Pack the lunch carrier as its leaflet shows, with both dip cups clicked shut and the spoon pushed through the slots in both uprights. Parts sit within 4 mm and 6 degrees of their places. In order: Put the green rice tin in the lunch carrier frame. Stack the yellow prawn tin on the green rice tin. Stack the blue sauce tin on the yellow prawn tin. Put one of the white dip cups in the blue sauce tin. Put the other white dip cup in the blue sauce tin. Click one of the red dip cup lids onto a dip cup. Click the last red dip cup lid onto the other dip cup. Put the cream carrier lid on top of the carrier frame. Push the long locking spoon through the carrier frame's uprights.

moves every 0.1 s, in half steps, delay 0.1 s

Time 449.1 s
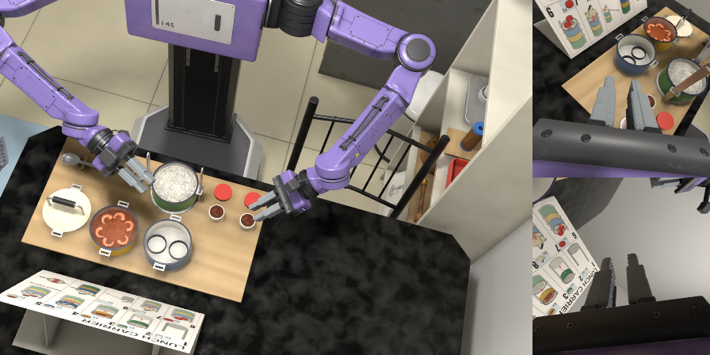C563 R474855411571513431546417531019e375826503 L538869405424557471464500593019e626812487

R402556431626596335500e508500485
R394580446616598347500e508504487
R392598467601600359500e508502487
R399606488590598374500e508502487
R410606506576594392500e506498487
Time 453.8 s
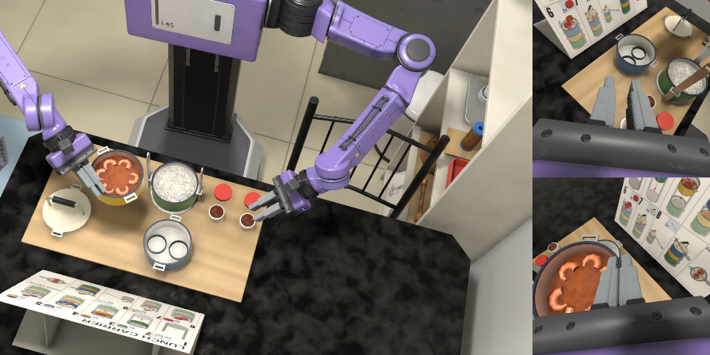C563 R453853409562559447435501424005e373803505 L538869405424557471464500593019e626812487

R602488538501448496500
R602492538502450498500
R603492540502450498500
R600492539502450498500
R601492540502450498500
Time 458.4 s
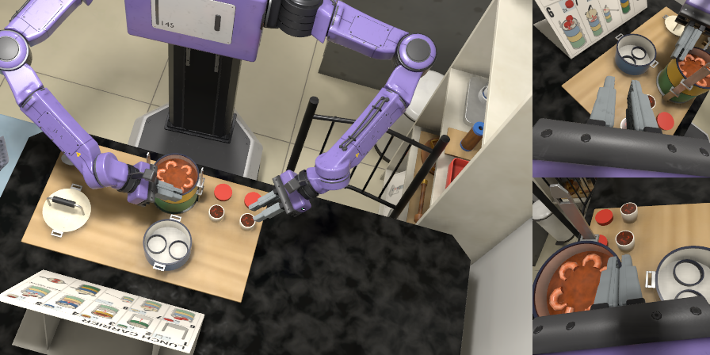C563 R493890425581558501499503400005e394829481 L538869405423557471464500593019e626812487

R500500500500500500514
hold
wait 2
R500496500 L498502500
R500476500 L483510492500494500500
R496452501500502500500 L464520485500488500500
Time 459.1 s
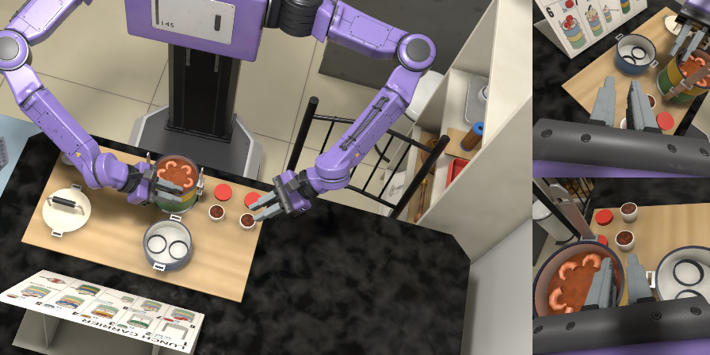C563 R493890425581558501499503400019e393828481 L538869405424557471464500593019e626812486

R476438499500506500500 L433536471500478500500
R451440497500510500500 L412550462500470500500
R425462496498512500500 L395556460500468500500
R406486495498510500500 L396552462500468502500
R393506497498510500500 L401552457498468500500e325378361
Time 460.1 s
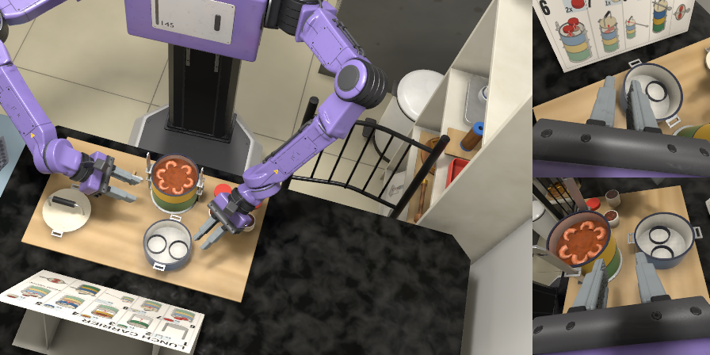C563 R461883423581558490487502401038e377824498 L503889390440557444431499572019e576790446

R368522496498510502500 L457524482498484498500
R370522496498510502500
R376522495500510500500 L492504497500496500500
R388520495500508500500
R411516498500508500500
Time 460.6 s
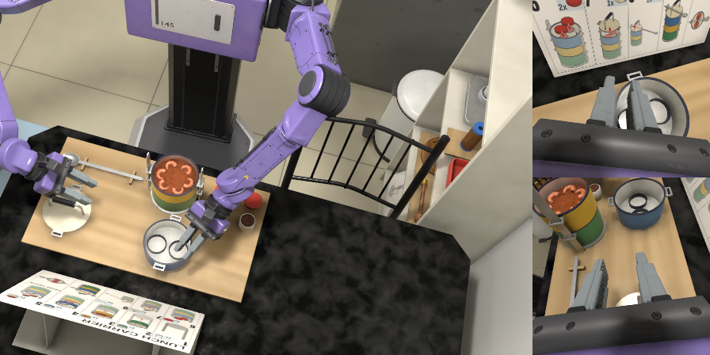C563 R435888421579559484480501402038e372824506 L496893387446557438425500566019e566791444

R437510499
R462506499
R480504499 L500500500
hold
hold
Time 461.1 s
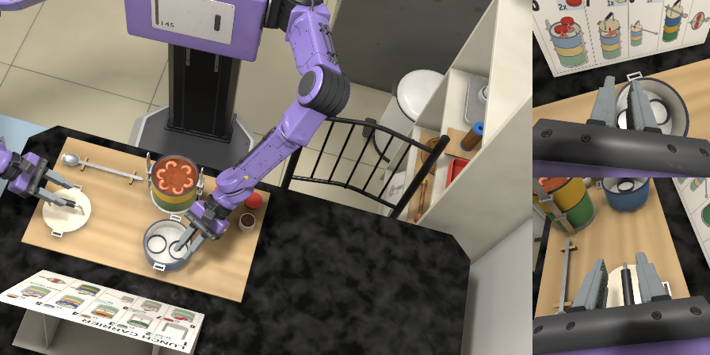C563 R424890421579558482477500403038e372824508 L496893387446557438425500566019e566792444

R500500500
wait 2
L500516500
L500534500
L500550500e486536490
L500554500e482544488
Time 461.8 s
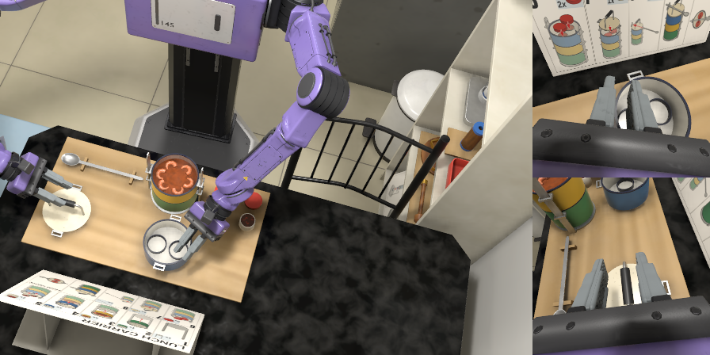C563 R424890421579559482477500403038e372824508 L496896387446557438425500566019e566795443

L500548500e489538491
L502538500
hold
L502510500
hold
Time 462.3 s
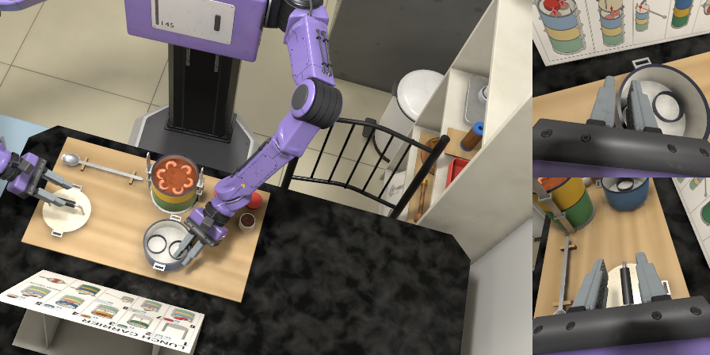C563 R424890421579559482477500403038e372824508 L496904387446557438425500566019e564801442

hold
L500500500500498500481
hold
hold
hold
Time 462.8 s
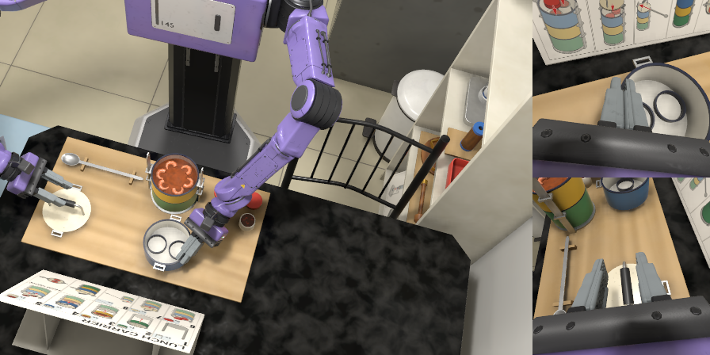C563 R424890421579559482477500403038e372824508 L496904387446557438424500565004e564801442

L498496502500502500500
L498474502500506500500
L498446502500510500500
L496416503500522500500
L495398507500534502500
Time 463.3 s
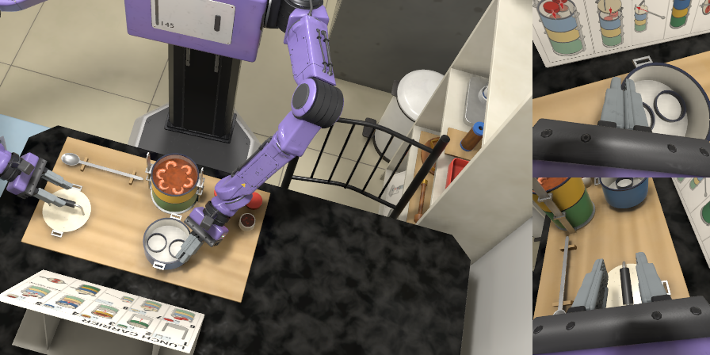C563 R424890421579559482477501403038e372824508 L496899387444557440427500568005e567796443

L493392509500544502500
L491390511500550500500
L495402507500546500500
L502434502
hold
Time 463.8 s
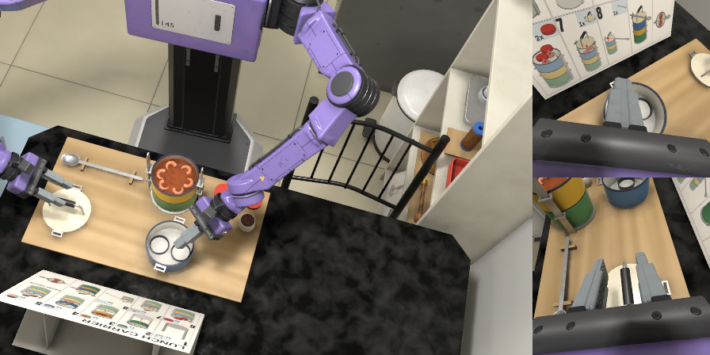C563 R424890421579559482477500403038e372824508 L494879389429557459449499586000e589797449

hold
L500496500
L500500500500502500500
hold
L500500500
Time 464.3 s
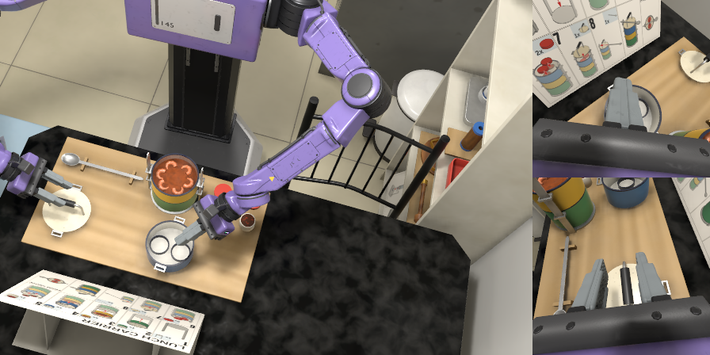C563 R424890421579559482477500403038e372824508 L494877389428557462453500588000e592800450

hold
L500502500500498500500
L500510500500494500500
L502520500500486500500
L506532497500476500500
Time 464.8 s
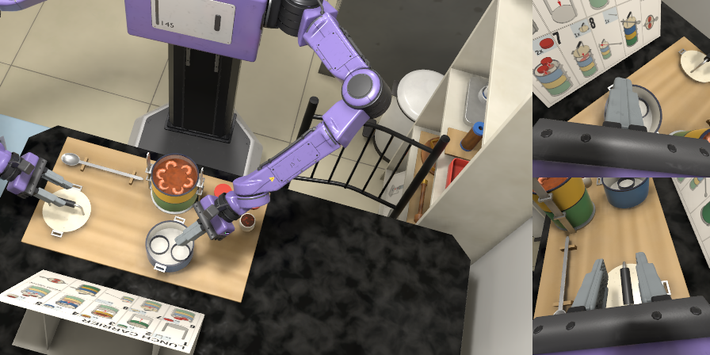C563 R424890421579559482477500403038e372824508 L494877388428557460451499587000e590798450

L511544494500466500519e411440482
L515550490500460498500
L519554489500456498500
L521552489498458498500
L519548491498462498500
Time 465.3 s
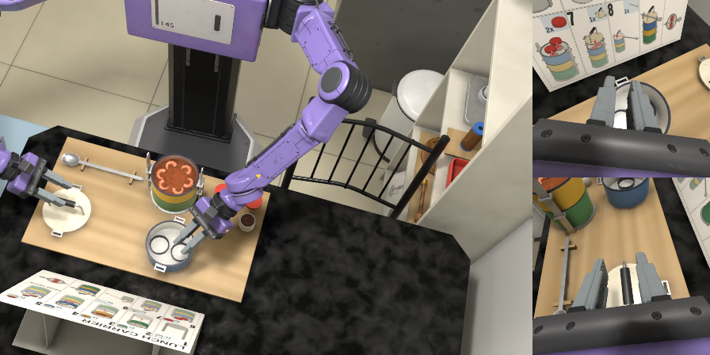C563 R424890421579559482477500403038e372824508 L496886387439557445432499574019e572789446

L515538494498470498500
L510526497500478498500
L506516499
hold
hold
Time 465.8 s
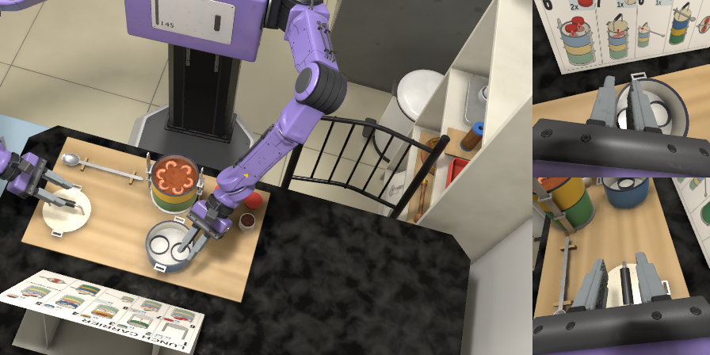C563 R424890421579559482477500403038e372824508 L498893386450557435421500561019e564789445

L500500500500498500500
L500500500
hold
hold
L500516500
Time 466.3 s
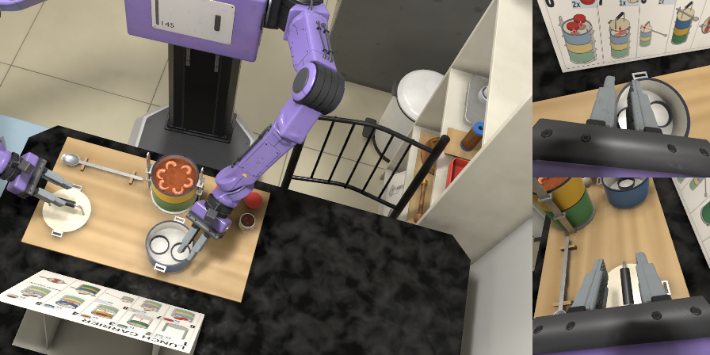C563 R424890421579559482477500403038e372824508 L498893386451557435420500560019e563789445

L500534500
L500550500
L500554500e490548487
L500548502500502500500e488542489
L498536500e493532493
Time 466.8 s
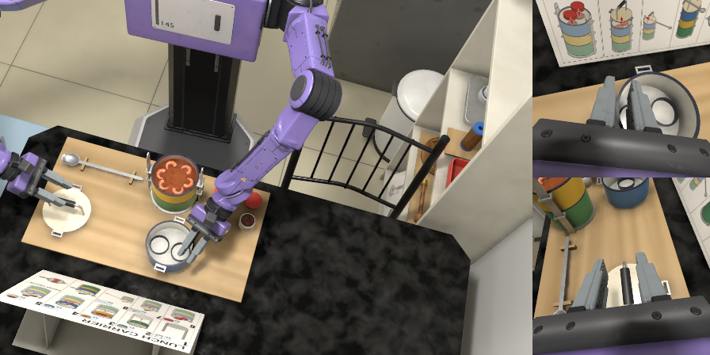C563 R424890421579559482477500403038e372824508 L498900386451558435420500560019e562797443

L500522502e497518496
hold
hold
hold
L500500500500500500481
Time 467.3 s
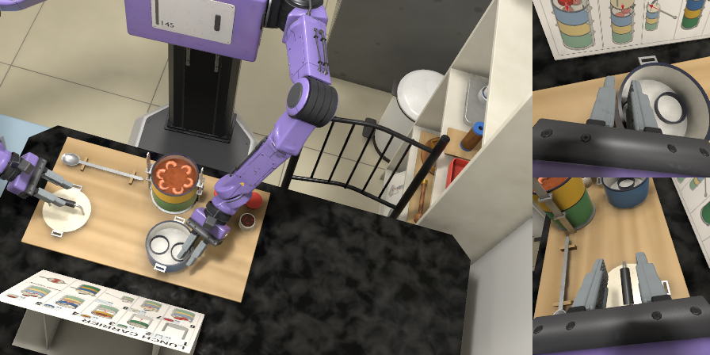C563 R424890421579559482477500403038e372824508 L498904386450557435421500561019e561799442

hold
hold
hold
L500496500
L498474500500502500500
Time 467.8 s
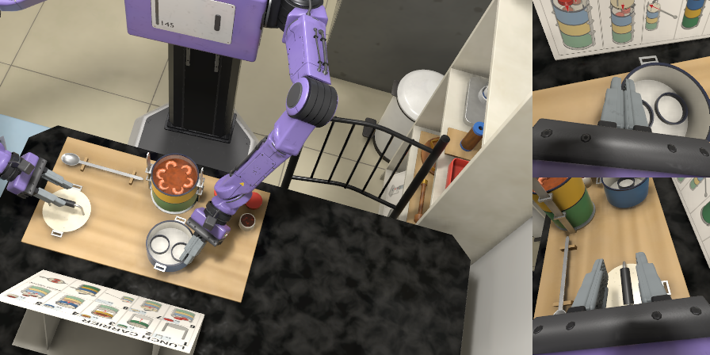C563 R424890421579559482477500403038e372824508 L498904386450558435421500561004e561799442

L498446500500508502500
L496418503500522502500
L495400505500534502500
L493392509500544502500
L493388509500548502500
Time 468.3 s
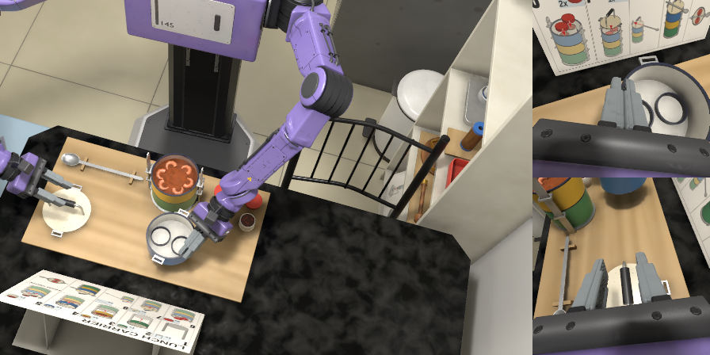C563 R424890421579559482477500403038e372824508 L497890387441558444431500572004e572791445

L493386509500548500500
L497384506498548500500
L499384506498548500500e619568540
L503386506498548500500e592570534
L502394512498550502500
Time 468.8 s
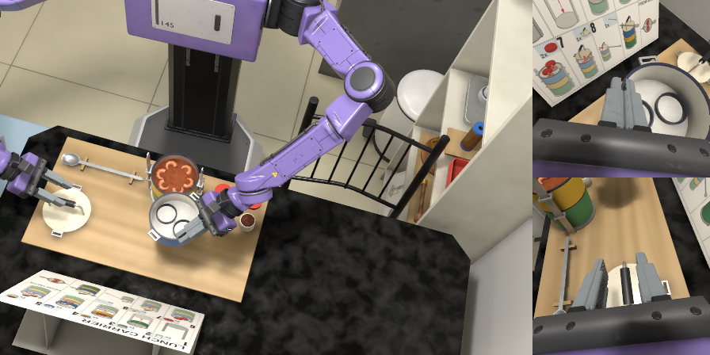C563 R424890421579559482477500403038e372824508 L496868389426558466458500591004e596798453

L495406525500550502500
L487424538500550502500
L479438549500550502500
L472456560500550502500
L469470569500550502500
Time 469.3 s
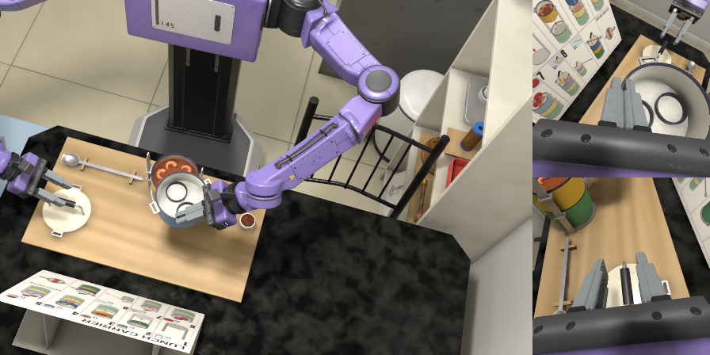C563 R424890421579559482477500403038e372824508 L493853396419558493491500600004e600803454

L466482577500550502500
L463490582500550502500e480518485
L461494584500550502500
L464496586502550500500
L464496586502548500500
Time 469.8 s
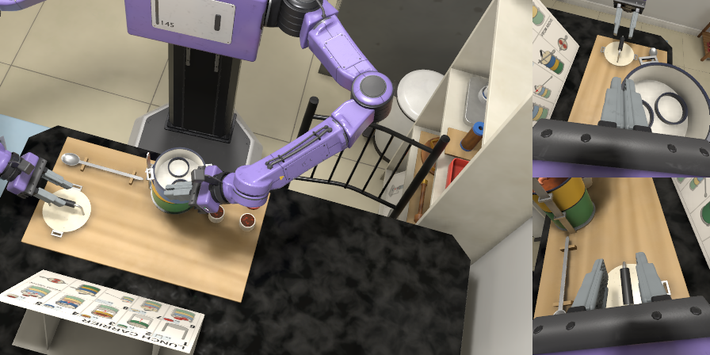C563 R424890421579559482477500403038e372824508 L486851412421558521525500597004e595805451

L465498584502548500500
L467516581502546500500
L472536573500542500500
L481560551500530500500e465536483
L490574530502518500500
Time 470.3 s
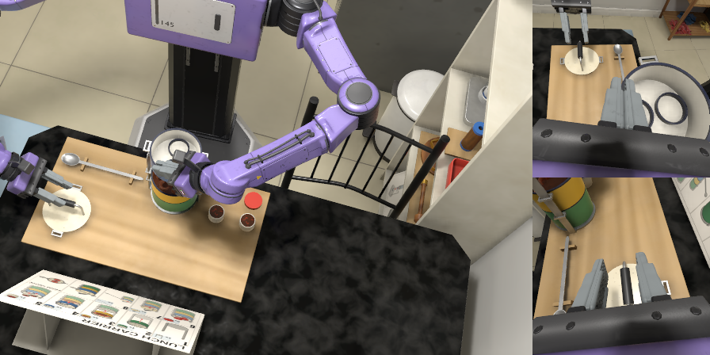C563 R424890421579559482477500403038e372824508 L479855427431558543553500585004e587808447

L496576513
L499568506
L500546502
L500526502500500500500
hold
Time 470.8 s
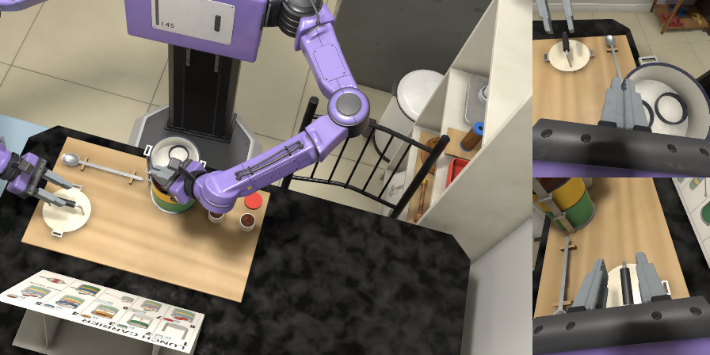C563 R424890421579559482477500403038e372824508 L479867429432557546556499583004e585814446

hold
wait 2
L502500500500498500500
L502504500498498500500
L502510500496496501500
L502512500
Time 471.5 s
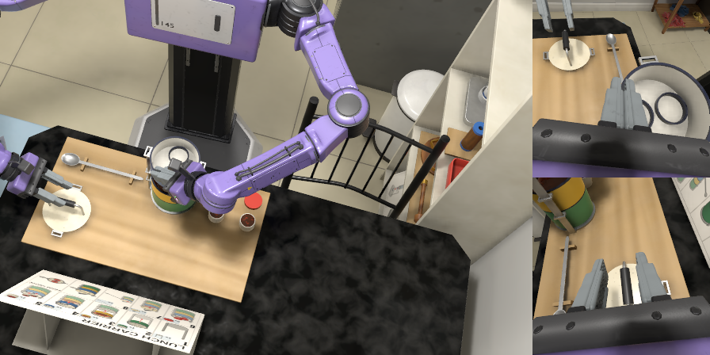C563 R424890421579559482477500403038e372824508 L479868429432558545555500583004e586814446

L502514500
L500514500
L500516500
L500516502
L502514502
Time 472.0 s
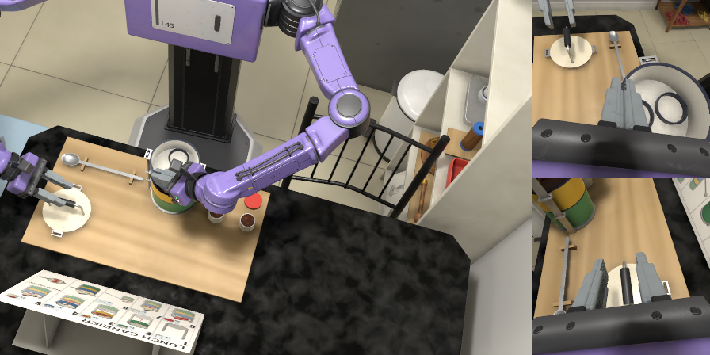C563 R424890421579559482477500403038e372824508 L479871429431558544554501584004e586815446

L502514502
L500514500
L500516500
L500516500e498516500
L500514500
